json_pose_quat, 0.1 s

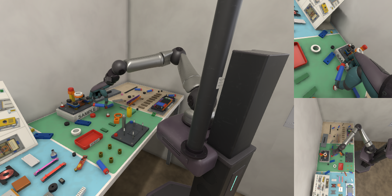R 462 335 105, 0 0 -100, 58 82 1, 41, tips 15 9 124, 14 84 125, 6 45 63, -10 42 56, -22 42 50. Base. Camera -301 518 487, 77 -50 -41, -52 -85 6
{"arm": {"position": [0.462, 0.335, 0.105], "rotation": [0.001, 0.303, 0.953, 0.002], "gripper": 0.041, "thumb": [0.015, 0.009, 0.124], "index": [0.014, 0.084, 0.125], "middle": [0.006, 0.045, 0.063], "ring": [-0.010, 0.042, 0.056], "little": [-0.022, 0.042, 0.050]}, "base": [0.000, 0.000, 0.000]}

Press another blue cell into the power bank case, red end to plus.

{"arm": {"position": [0.453, 0.270, 0.105], "rotation": [-0.002, 0.336, 0.942, -0.002], "gripper": 0.025, "thumb": [0.015, 0.019, 0.124], "index": [0.016, 0.074, 0.125], "ring": [-0.010, 0.043, 0.056], "little": [-0.021, 0.041, 0.051]}}
